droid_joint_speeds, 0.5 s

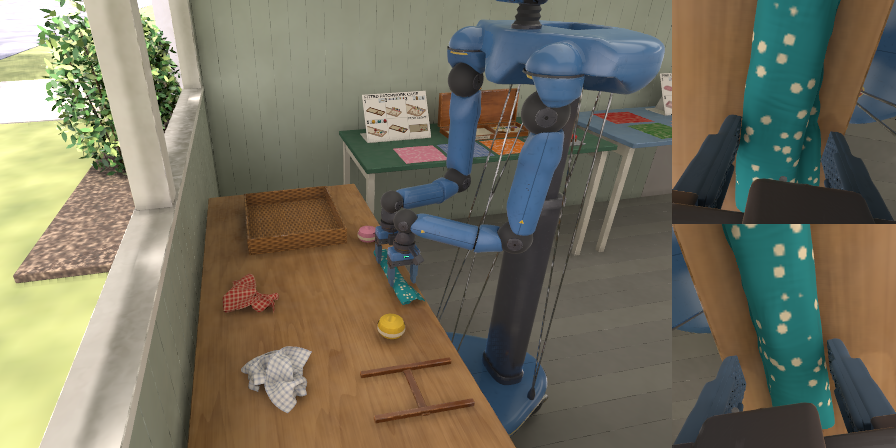R joints -22 -9 106 0 -97 -67, 362 -104 31, 1 0 -100, 100 -1 1, 66. L joints -32 -4 101 0 -97 -59, 363 38 31, 0 -1 -100, -100 2 0, 66. Torso joints 753. Base. Camera 843 1220 929, -19 -86 -48, -97 22 -2

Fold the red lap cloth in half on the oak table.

[0.05, 0.02, 0.24, 0.00, -0.26, -0.05, 0.29, 0.04, 0.02, 0.23, 0.00, -0.25, -0.04, 0.30, 0.000, 0.000, 0.000, 0.000]
